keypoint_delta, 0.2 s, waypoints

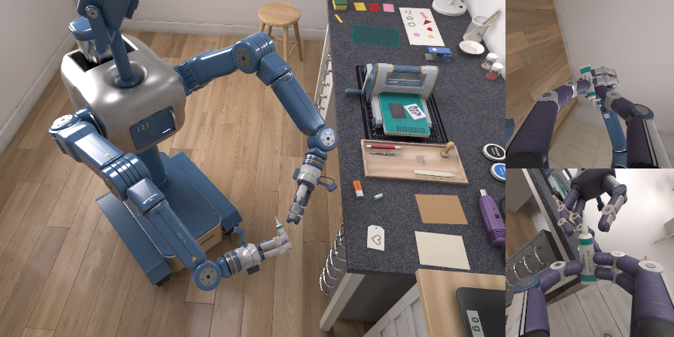R 94 895 451, 89 4 45, 26 -85 -45, 14, tips 0 -18 130, 12 12 130, -12 13 131. L 114 867 502, -37 40 -84, -14 -92 -37, 25, tips 0 20 146, 12 -8 146, -12 -36 147. Camera 1002, 0 79 61, 100 0 0

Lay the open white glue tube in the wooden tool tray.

R500500500504488494497512506t500508496i500494496m500493497 L498501498500496499501504502t500502499i500487501m500515500
